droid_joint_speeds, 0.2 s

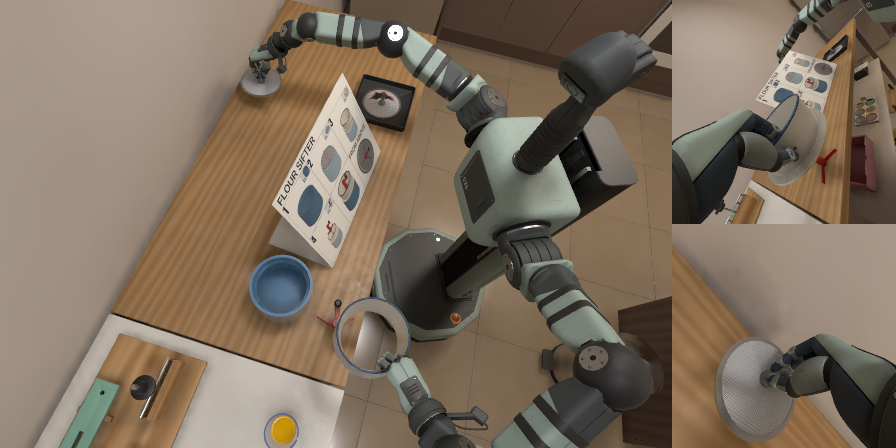R joints 114 42 45 42 42 -14 -56, 666 -512 87, 8 -3 -100, 93 -36 9, 3, tips 12 31 105, 19 46 106, 3 47 105, -11 40 102. L joints 169 45 -39 87 -73 -63 -51, 398 385 202, 13 -33 -93, -34 87 -36, 0, tips 12 -33 104, 17 -43 105, 2 -42 103, -11 -44 102. Torso joints 679. Base. Camera 557 419 957, -9 -41 -91, -99 9 5

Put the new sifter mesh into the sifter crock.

[0.18, -0.05, -0.06, -0.02, 0.15, -0.09, -0.03, 1.00, 0.000, 0.000, 0.000, 0.000, 0.000, 0.000, 0.000, 0.000, 0.000, 0.000, 0.000, 0.000, -0.01, 0.00, 0.01, 0.00, 0.00, 0.00, 0.00, 1.00, 0.000, 0.000, 0.000, 0.000, 0.000, 0.000, 0.000, 0.000, 0.000, 0.000, 0.000, 0.000, 0.000, 0.000, 0.000, 0.00]
